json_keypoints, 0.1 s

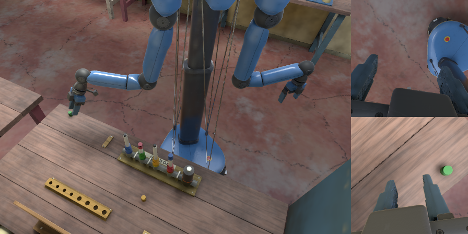R 115 -711 119, 24 -43 -87, -87 -49 0, 41. L 105 500 142, 0 0 -100, 26 -97 0, 94. Base. Camera 979 -251 1135, -61 7 -79, 8 100 3
{"right": {"points": [86.0, -659.9, 223.0, 141.9, -696.4, 118.7, 88.8, -726.6, 118.7]}, "left": {"points": [105.1, 499.8, 262.0, 120.3, 445.0, 141.9, 90.5, 555.1, 142.1]}, "base": [0.0, 0.0, 0.000]}

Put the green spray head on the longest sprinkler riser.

{"right": {"points": [54.3, -688.8, 192.3, 109.7, -726.3, 88.1, 56.5, -756.2, 88.5]}, "left": {"points": [105.1, 499.6, 262.0, 120.2, 444.9, 141.9, 90.5, 555.0, 142.1]}, "base": [0.0, 0.1, 0.000]}
